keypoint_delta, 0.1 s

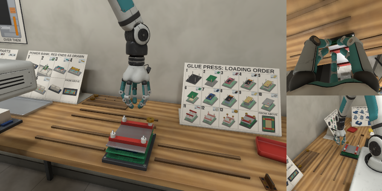R -21 235 603, 0 100 -1, 13 -1 -99, 36, tips 0 -26 147, 25 -8 147, 15 21 147, -16 21 147, -25 -8 146. Base. Camera 361, 1 32 95, 100 -4 0

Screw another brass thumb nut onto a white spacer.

R476501528473500498526501508t500500500i500500500m500500500r500500500l500500500 B500500500
